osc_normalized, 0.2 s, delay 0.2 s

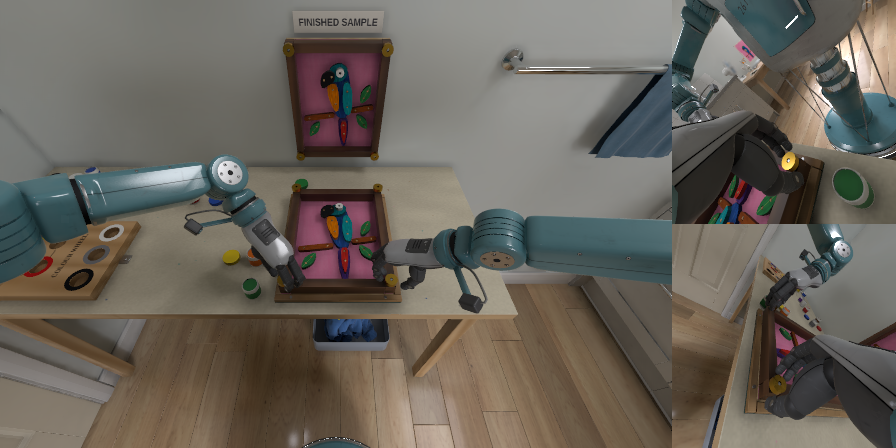R 451 -116 60, 4 8 -100, 47 88 9, 34, tips 15 22 125, 24 71 125, 7 71 125. L 453 109 63, -5 -7 -100, 62 78 -9, 34, tips 16 -22 124, 24 -71 125, 7 -71 125. Base. Head 0 49. Camera 165 0 554, 66 0 -75, 0 -100 0

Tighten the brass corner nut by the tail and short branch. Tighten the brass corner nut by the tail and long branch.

[0.000, 0.000, 0.000, 0.000, 0.000, 0.000, 0.28, 0.000, 0.000, 0.000, 0.000, 0.000, 0.000, 0.000, 0.000, 0.000, 0.006, 0.000, -0.006, 0.000, 0.000, 0.000, 0.75, 0.003, -0.025, 0.000, 0.000, 0.012, 0.000, 0.000, 0.011, -0.002, 0.000, 0.000, 0.000, 0.000, 0.000]
